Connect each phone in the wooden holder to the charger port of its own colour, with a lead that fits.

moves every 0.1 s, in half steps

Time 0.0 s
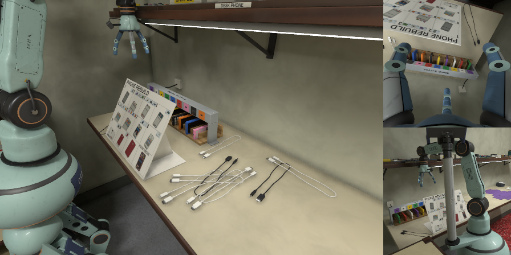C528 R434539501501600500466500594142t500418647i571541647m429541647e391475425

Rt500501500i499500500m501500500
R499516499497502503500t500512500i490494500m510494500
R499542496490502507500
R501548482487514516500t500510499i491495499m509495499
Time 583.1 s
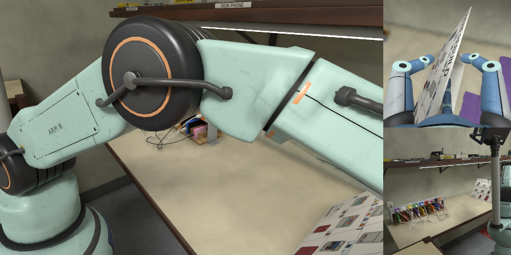C528 R594572312542554573556549433060t500463647i533519647m466520646e494515306

Rt500506500i495498500m504498500
Rt500506500i495498500m504498500
Rt500506500i496498500m504498500
Rt500506500i496497500m504498500
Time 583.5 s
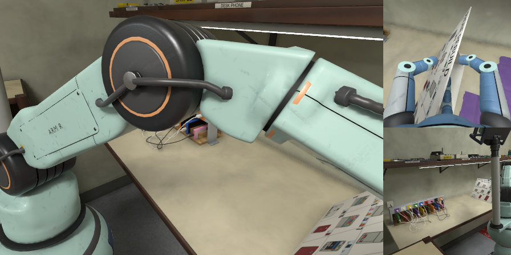C528 R594572312542554573556549433049t500470647i529517647m470517646e494515306

Rt500506500i496497500m504498500
Rt500506500i496497500m504498500
Rt500506500i496498500m504497500
Rt500506500i496498500m504497500
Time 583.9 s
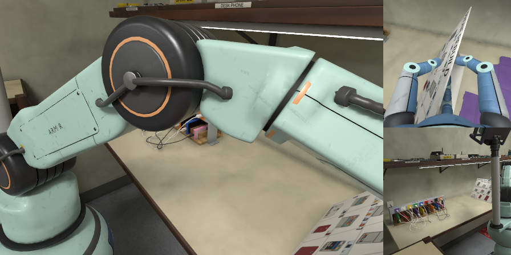C528 R594572312542554573556549433035t500479647i524513647m475514646e494515306

Rt500506500i496498500m504498500
Rt500506500i496498500m504498500
Rt500506500i496497500m504498500
Rt500506500i500499500m504498500
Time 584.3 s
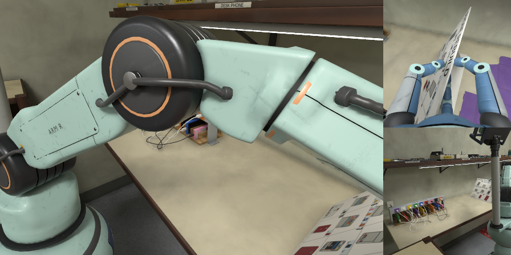C528 R594572312542554573556549433025t500486647i520512647m479512646e494515306

Rt500506500i501500500m504498500
Rt500506500m504497500
R500500500t500506500m501499500
Rt500502499i497498499m502498499
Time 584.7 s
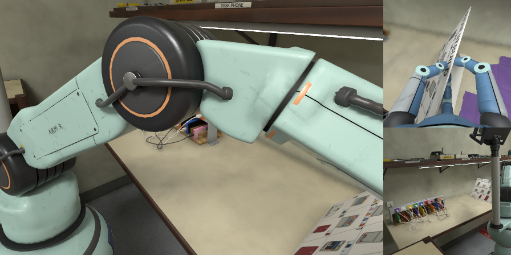C528 R594572312542554573556549433018t500493647i521512647m483511647e494515306

Rt500503497i492496497m506496497
Rt500506495i488493495m510493495
Rt500508495i490493495m511493494
Rt500508496i494494497m508493496
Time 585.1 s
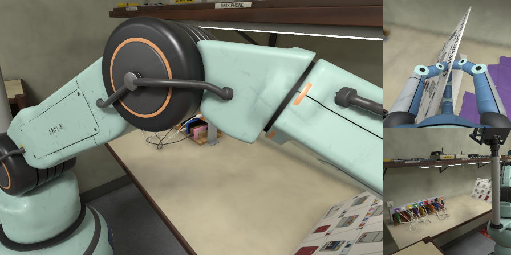C528 R594572312542554573556549433008t500494645i513509644m489509644e494515306

Ri497494498m504493497
Rt500509495i498494498m502493498
hold
hold
Ri499493498m501492497
hold
hold
Rt500508496m501491498
hold
Ri500493499m500491498
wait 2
R491494494i501493498
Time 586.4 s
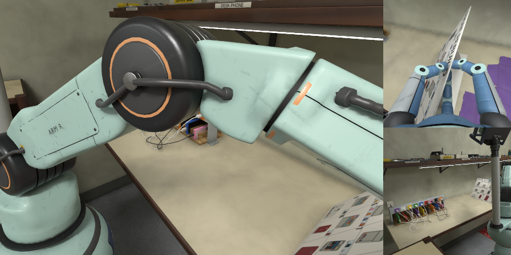C528 R594572312542554573556549433007t500494646i513508645m489508644e494515306

R484486487
R480478483
R474474486
R458472500i493496497m506495496
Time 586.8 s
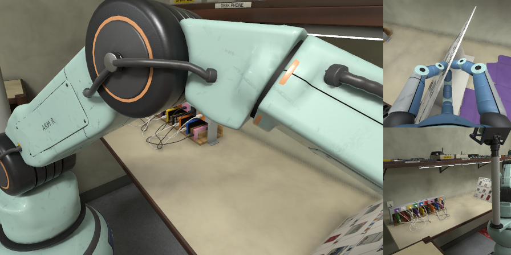C528 R589568309542554573556549433008t500493646i513507644m489508644e491511306

R441472520500496500500
R433472535500492500500
R431476539500490500500i497496498m504491497
R433484546499486501500
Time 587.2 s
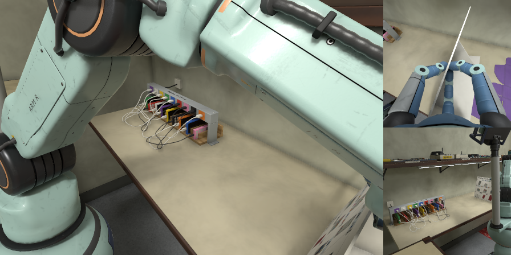C528 R574562316538554575559548435005t500494646i509507643m492510644e483498311

R434490553499480501500i500497499m502489497
R436494560501474501500
R436496563501470501500
R434498567500466500500
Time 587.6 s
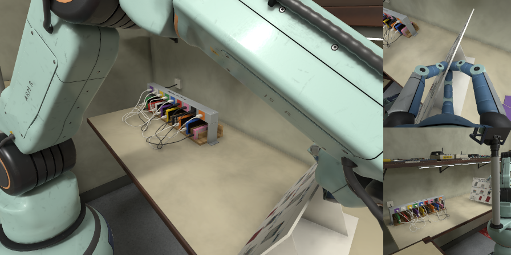C528 R560561330523554581570548448004t500493646i509508643m491509644e477491318

R432500570500460500500
R427500572501456501500t500510494m501490497
R426500573500452503500
R425500574499450501500i501497500m501489497
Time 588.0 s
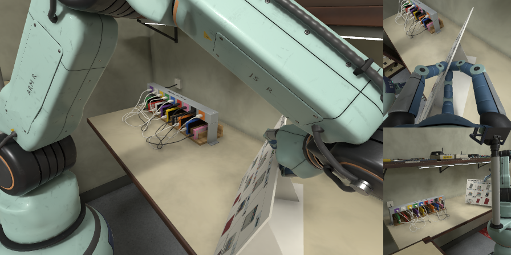C528 R546561344500554584582548469004t500493646i509507643m491509644e475488324

R423500576500446500500
R422498577501444501500
R420498579501444501500
R419500580501446501500
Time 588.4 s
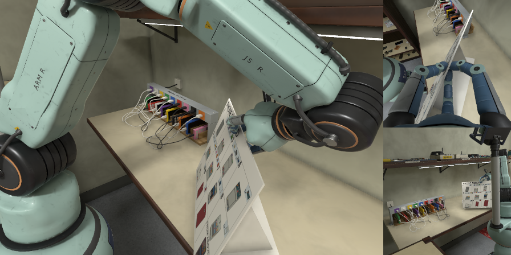C528 R525561362464554576588548507005t500493646i509507643m491509644e474486333

R416500583499446501500i502496500m500489497
R419500583499448501500
R419500586500452500500
R420498584501458501500
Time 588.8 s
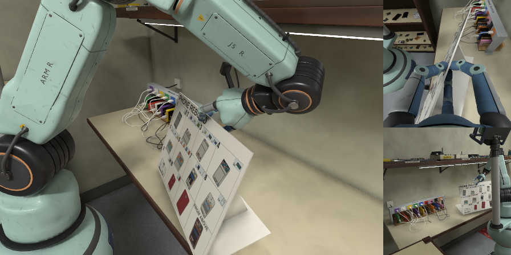C528 R507562380440554558579548538005t500493646i510507643m491508644e470484344

R419498586500462503500
R422500589499468501500
R423500590500476500500
R426498590500486500500
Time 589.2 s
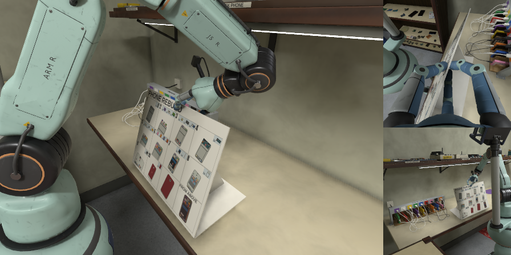C528 R489562399428554544569548554005t500493646i510507643m491508644e464481353

R429498587501492501500
R433500586
R435500587
R436500586
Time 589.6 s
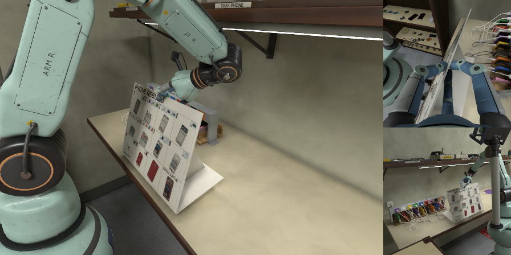C528 R474562417427554542568548556005t500493646i510507643m491508644e457479358

R436500583
R439498580500502500500
R440498578
R443498576i502496500m500490497
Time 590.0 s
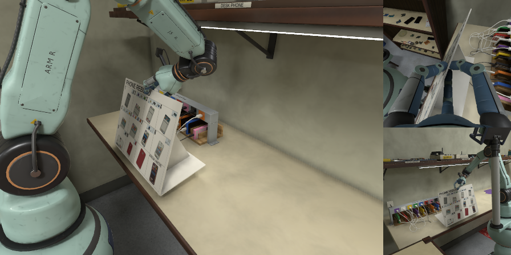C528 R461562434427554542568548555005t500493646i510507643m491508644e452478362

R446498573
R448500570
R451500567
R458502566
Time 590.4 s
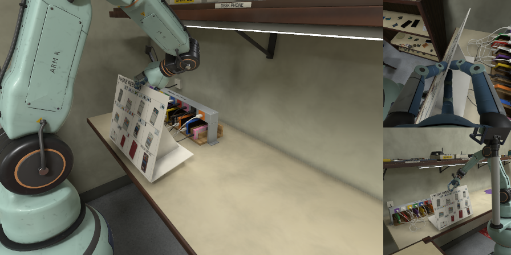C528 R451562447427554542568548555005t500493646i511506644m491508644e449479366

R468506564
R484512557
R499516547
R515520537
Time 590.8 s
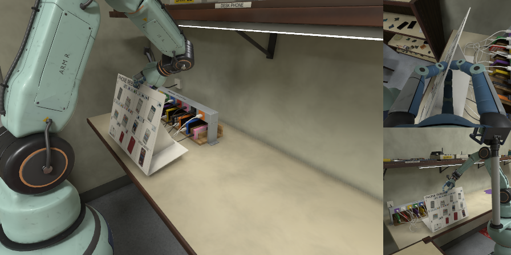C528 R447565460427554542568548555005t500493646i511506644m491508644e451482373

R524522527
R527524521
R526522519
R519522513
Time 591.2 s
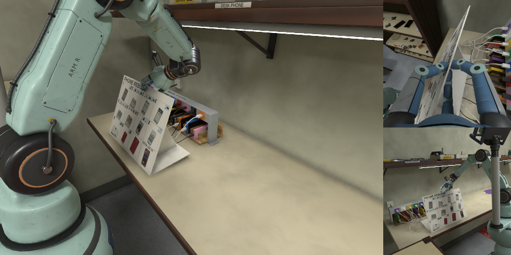C528 R452569464427554543568548555005t500493646i512507644m491508643e455486379

R511522508m499491498
hold
Rt500511494i499495499m496493500
hold
hold
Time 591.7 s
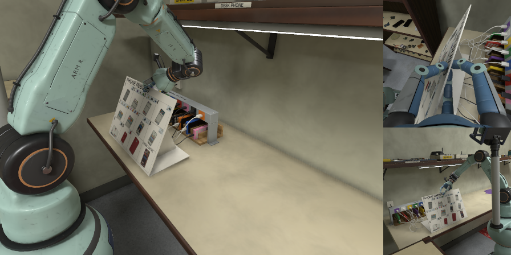C528 R454571465427554543568548555005t500493646i513507644m493507642e457488381

R497508500
R497510500
R500498500500500500500i498494498m495493501
R499496499
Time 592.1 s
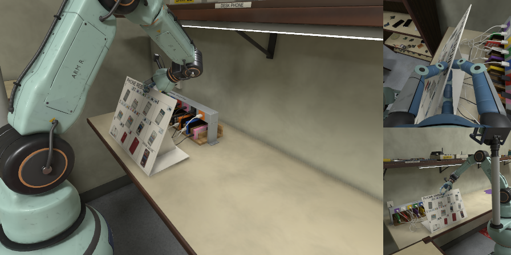C528 R454571465427554543568548555005t500493646i513507644m492507643e457488381

hold
hold
hold
hold
R494502497499500499500
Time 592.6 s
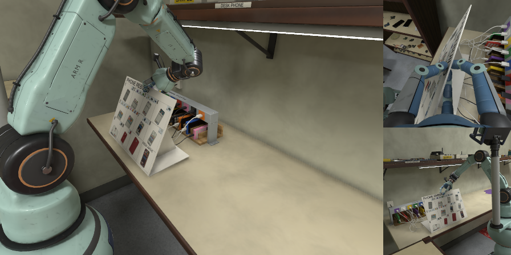C528 R454571465427554543568548555005t500493646i512507644m491507643e457488381

R491502494500500497500
R491504494
R491506494503500497500
hold
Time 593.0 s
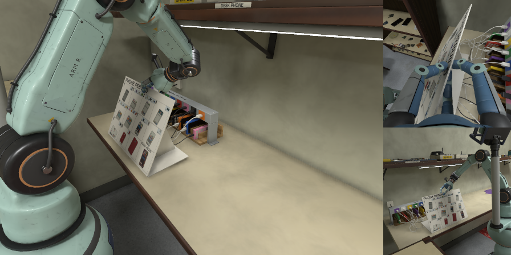C528 R453571464429555544569546556006t500493646i513507644m491507643e456487379

hold
Ri498493497m497494500
hold
R496506499t500509495i498495498m499497500
R496508499t500503499i499498500m499498500
R496510499t500499500i501500500m499500500
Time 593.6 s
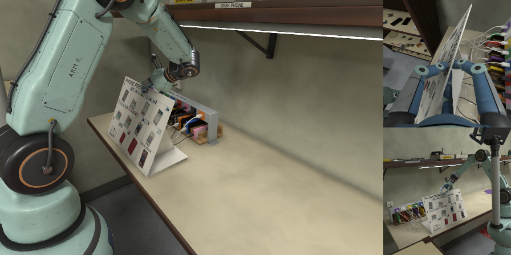C528 R453571464429555544569546556006t500493646i513508644m491508643e456487379

R496508499t500497500i503501500m497501500
Rt500495499i505502500m495502500
Rt500477499i517509501m481509502
R501500499t500467500i528516501m470515502
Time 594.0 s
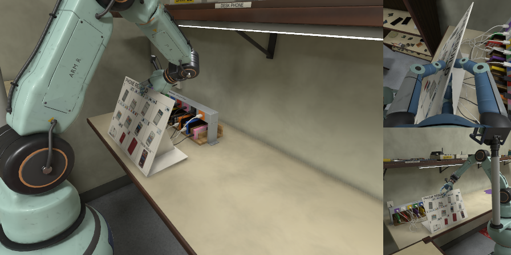C528 R452572464429555544569546556022t500483646i519511645m485511644e456487380

R506500491t500465501i530517502m468517503
R514500483i518510501m481510501
R526498467i506504500
R542500451
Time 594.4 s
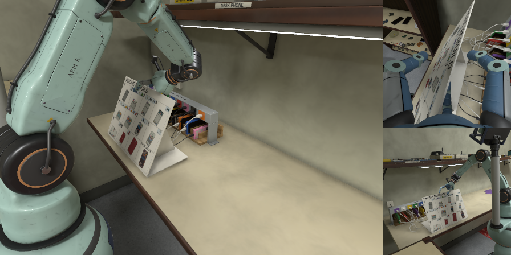C528 R455572460429555544569546556087t500449647i546526647m456526647e457486378

R553500437
R561500426
R564500420
R566500419500498500500
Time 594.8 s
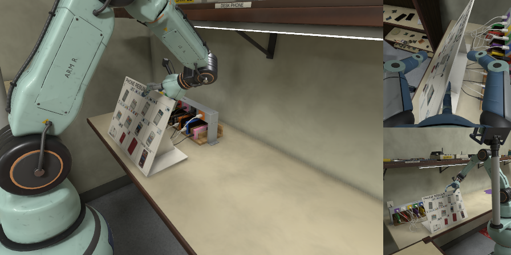C528 R468572445429555544569546556087t500449647i545526647m456526646e460485372

R566500419
R568502419
R568502419
R566500421
